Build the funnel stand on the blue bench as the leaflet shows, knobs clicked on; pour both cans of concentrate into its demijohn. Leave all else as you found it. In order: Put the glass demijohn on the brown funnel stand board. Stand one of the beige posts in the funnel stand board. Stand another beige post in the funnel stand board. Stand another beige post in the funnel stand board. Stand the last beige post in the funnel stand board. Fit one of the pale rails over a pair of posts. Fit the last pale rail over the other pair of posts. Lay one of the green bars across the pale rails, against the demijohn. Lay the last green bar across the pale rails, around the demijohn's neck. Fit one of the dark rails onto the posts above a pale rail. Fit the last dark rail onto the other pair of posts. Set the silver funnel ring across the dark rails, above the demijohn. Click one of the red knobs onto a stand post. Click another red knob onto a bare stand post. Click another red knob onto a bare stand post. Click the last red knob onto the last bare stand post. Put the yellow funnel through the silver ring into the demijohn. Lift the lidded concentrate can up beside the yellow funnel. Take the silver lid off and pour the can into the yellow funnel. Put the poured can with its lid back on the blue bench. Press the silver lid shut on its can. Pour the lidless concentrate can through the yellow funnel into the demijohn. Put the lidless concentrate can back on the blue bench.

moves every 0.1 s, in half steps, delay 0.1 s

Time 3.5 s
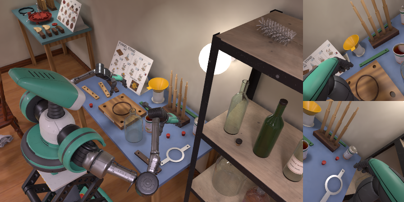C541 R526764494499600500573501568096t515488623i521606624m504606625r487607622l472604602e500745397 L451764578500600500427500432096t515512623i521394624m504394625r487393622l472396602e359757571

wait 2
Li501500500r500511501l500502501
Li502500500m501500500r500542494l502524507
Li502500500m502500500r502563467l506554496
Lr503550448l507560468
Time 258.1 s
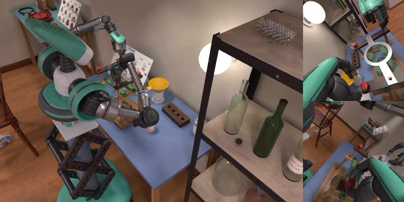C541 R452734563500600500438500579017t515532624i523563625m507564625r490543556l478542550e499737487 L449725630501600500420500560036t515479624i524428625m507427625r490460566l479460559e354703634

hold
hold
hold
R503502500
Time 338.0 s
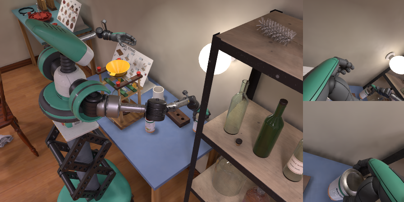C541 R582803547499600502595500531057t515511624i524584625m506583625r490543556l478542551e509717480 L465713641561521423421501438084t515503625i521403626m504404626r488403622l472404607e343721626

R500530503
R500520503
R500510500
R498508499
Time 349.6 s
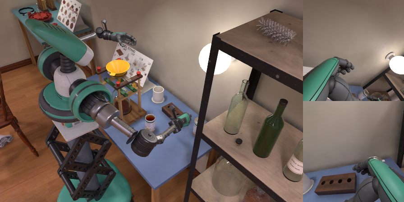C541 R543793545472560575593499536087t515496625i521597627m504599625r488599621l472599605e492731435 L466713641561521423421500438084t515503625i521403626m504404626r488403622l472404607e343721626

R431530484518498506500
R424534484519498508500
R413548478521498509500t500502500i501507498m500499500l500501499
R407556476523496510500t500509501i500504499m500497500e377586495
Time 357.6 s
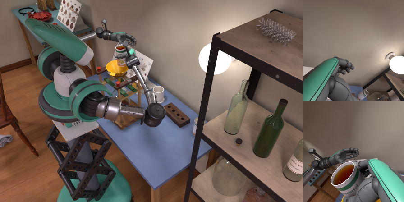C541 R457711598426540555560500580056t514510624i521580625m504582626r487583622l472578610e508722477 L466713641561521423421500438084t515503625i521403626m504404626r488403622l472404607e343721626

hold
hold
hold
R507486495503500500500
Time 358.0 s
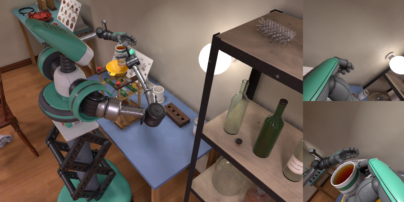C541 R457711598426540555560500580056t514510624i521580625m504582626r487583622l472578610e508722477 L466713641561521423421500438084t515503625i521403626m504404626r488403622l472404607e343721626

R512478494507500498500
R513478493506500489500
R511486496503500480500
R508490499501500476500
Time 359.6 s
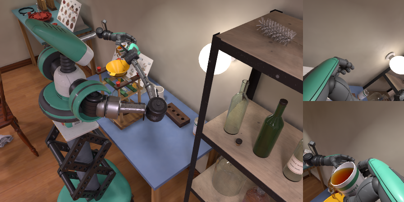C541 R465708598452566557552469580056t514510624i521580625m504582626r487583622l472578610e510712477 L466714641561521423421500438084t515503625i521403626m504404626r488403622l472404607e343721626

R507500498502500481500
R506498499502500481500
R506498499499500482500
R507498501499500482500
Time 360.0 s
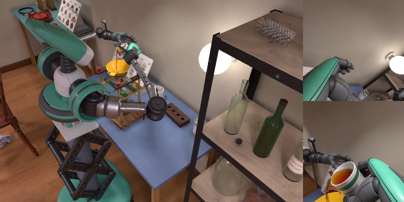C541 R467708598461572558547461579056t515510624i521580625m504582626r487583622l472578610e510711477 L466713641561521423421500438084t515503625i521403626m504404626r488403622l472404607e343721626

R507502498502500481500
R506504499502500481500
R506504499501500483500
R504502498501500486500
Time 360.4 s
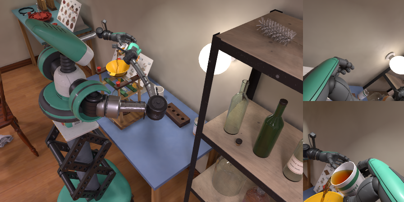C541 R469709598471576558542455579056t515510624i521580625m504582626r487582622l472578610e510710477 L466713641561521423421500438084t515503625i521403626m504404626r488403622l472404607e343721626

R504502498501500488500
R501502498500500490500
R503500500500500490500
R501500498500500490500
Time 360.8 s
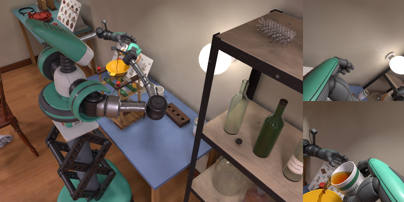C541 R469710598476577559538452579056t515510624i521580625m504582626r487582622l472578610e510709477 L466713641561521423421500438084t515503625i521403626m504404626r488403622l472404607e343721626

R503502500500500490500
R501502498500500490500
R501502498500500490500
R501500498500500490500
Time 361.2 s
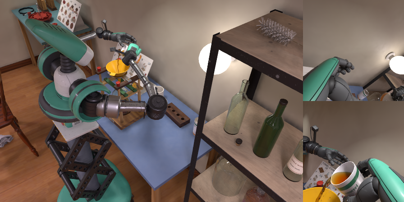C541 R470711598481579559535449579056t515510624i521580625m504582626r487582622l472578610e510709477 L466713641561521423421500438084t515503625i521403626m504404626r488403622l472404607e343721626

R501500498500500490500
R501500498502500491500
R501502498502500491500
R501502498500500490500
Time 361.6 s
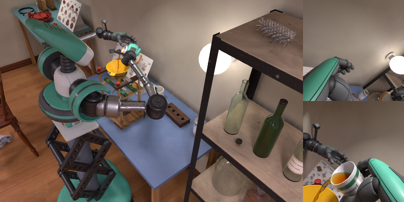C541 R471712598487579560531446578056t515510624i521580625m504582626r487582622l472578610e510709477 L466713641561521423421500438084t515503625i521403626m504404626r488403622l472404607e343721626

R501502498499500492500
R500500500500500490500
R500500500500500490500e500492503
R500500500500500490500
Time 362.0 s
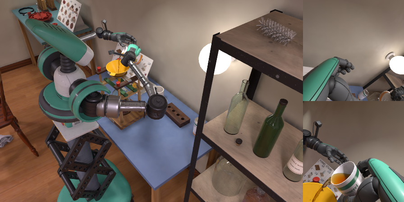C541 R471713598492580559528445578056t516510624i521580625m504582626r487582622l472578610e510709478 L466713641561521423421500438084t515503625i521403626m504404626r488403622l472404607e343721626

R501500498501500493500
R500500497501500493500
R500500497501500493500
R498498499501500493500
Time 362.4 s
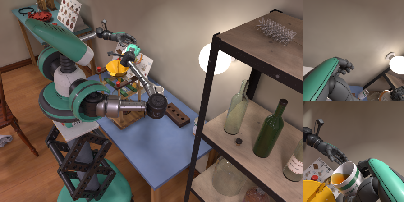C541 R472713598496580560525443578056t516510624i521580625m504582626r487582622l472578610e510708478 L466713641561521423421500438084t515503625i521403626m504404626r488403622l472404607e343721626

R498498499499500494500
R498498499499500494500
R498500499499500494500
R498498499501500496500
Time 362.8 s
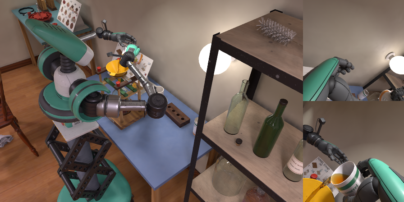C541 R472713598499580560523442578056t516510624i521580625m504582626r487582622l472578610e510708478 L466713641561521423421500438084t515503625i521403626m504404626r488403622l472404607e343721626

R498498499501500496500
R498498499501500493500
R498500499501500493500
R498498499499500494500
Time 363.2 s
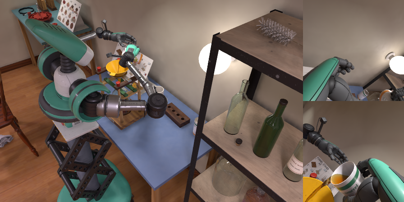C541 R471713598502580560521441578056t516510624i521580625m504582626r487582622l472578610e510708479 L466713641561521423421500438084t515503625i521403626m504404626r488403622l472404607e343721626

R498500499499500494500
hold
R498500499501500496500
R498498499501500496500
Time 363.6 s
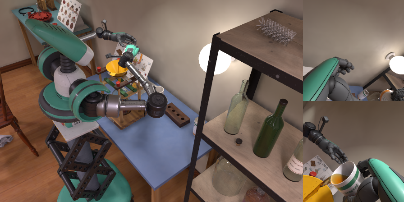C541 R471713598504580560519441578056t516510624i521580625m504582626r487582622l472578610e510708479 L466713641561521423421500438084t515503625i521403626m504404626r488403622l472404607e343721626

hold
hold
hold
hold
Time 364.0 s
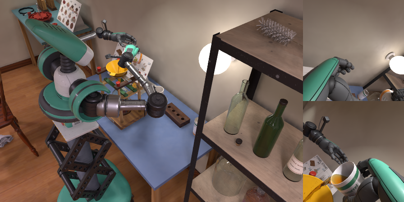C541 R471713598506580560518440578056t516510624i521580625m504582626r487582622l472578610e510708479 L466713641561521423421500438084t515503625i521403626m504404626r488403622l472404607e343721626

hold
R500498500500500497500
R498498499501500496500
R498500499499500494500
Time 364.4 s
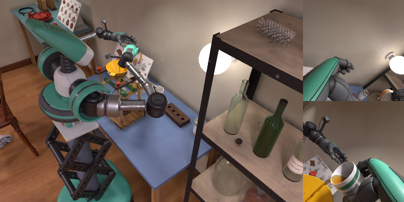C541 R471713598507580560517440578056t516510624i521580625m504582626r487582622l472578610e510707479 L466713641561521423421500438084t515503625i521403626m504404626r488403622l472404607e343721626

R498500499501500493500
R498498499501500493500
R498498499501500493500
R498498499501500493500
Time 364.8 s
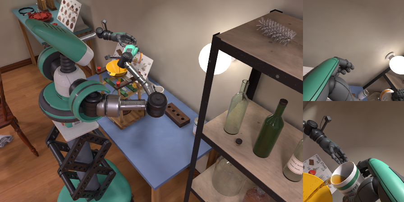C541 R471714598510579560515439578056t516510624i521580625m504582626r487582622l472578610e510707480 L466713641561521423421500438084t515503625i521403626m504404626r488403622l472404607e343721626

R498500499501500493500
R496500499501500493500
R496500499499500494500
R497498500499500494500
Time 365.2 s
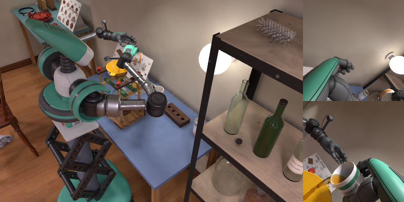C541 R471714598514578560512438578056t516510624i521580625m504582626r487582622l472578610e510707480 L466713641561521423421500438084t515503625i521403626m504404626r488403622l472404607e343721626

R498498499501500493500
R498500499501500493500
R497500498501500493500
R497500500501500493500
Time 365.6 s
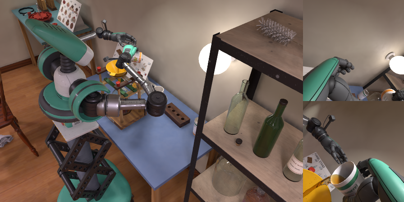C541 R471714598517578561509438578056t516510624i521580625m504582626r487582622l472578610e510707481 L466713641561521423421500438084t515503625i521403626m504404626r488403622l472404607e343721626

R497498500501500493500
R498498499501500493500e501492498
R497498498501500493500e501492498
R497498498501500493500e499494504
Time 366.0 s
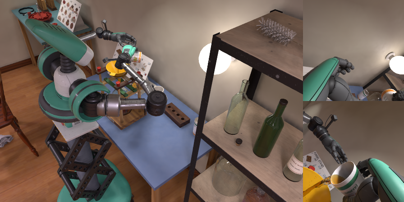C541 R470714598521576561506437577056t516510624i521580625m504582626r487582622l472578610e510706481 L466713641561521423421500438084t515503625i521403626m504404626r488403622l472404607e343721626

R496500499501500493500e499498507
R496498499501500493500
R496496499499500492500
R496496499500500490500
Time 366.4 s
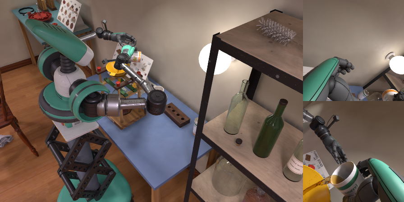C541 R470714598526575561502437577056t516510624i521580625m504582626r487582622l472578610e510705482 L466713641561521423421500438084t515503625i521403626m504404626r488403622l472404607e343721626

R496496499500500490500
R494496498502500491500
R493496499501500493500
R494498501499500492500
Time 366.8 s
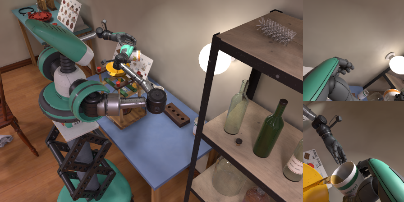C541 R469713598530573562498436577056t516510624i521580625m504582626r487582622l472578610e510705484 L466713641561521423421501438084t515503625i521403626m504404626r488403622l472404607e343721626

R497498500499500492500
R496498499502500491500
R496498499502500491500
R496498499500500490500
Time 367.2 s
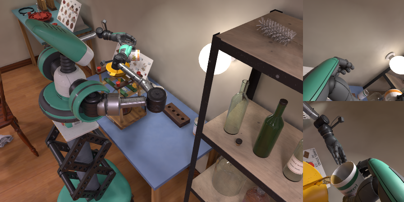C541 R468713598534571562494436577056t516510624i521580625m504582626r487582622l472578610e510704485 L466713641561521423421500438084t515503625i521403626m504404626r488403622l472404607e343721626

R496496499499500492500
R496496499501500493500
R494498501501500493500
R493498499501500488500
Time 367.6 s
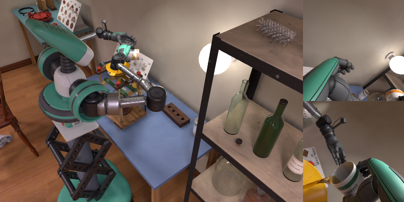C541 R468712598538569562491436576056t516510624i521580625m504582626r487582622l472578610e510704486 L466713641561521423421500438084t515503625i521403626m504404626r488403622l472404607e343721626

R491496498501500486500
R491496498500500484500
R488496499501500483500
R487498500501500483500
